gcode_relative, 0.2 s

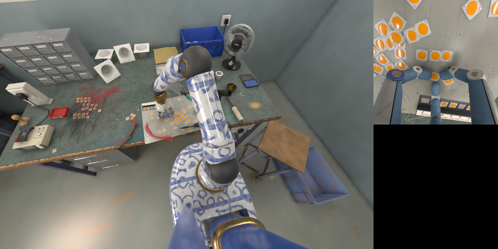R 501 176 763, 0 0 -100, 32 95 0, 18, tips 0 -17 132, 15 8 132, -15 9 132. Base. Camera 4 137 1480, 48 -11 -87, -22 -98 0

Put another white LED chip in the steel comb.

G91 G1 X0.0 Y0.3 Z6.4 A0.0 B0.0 C-0.5 S2.8
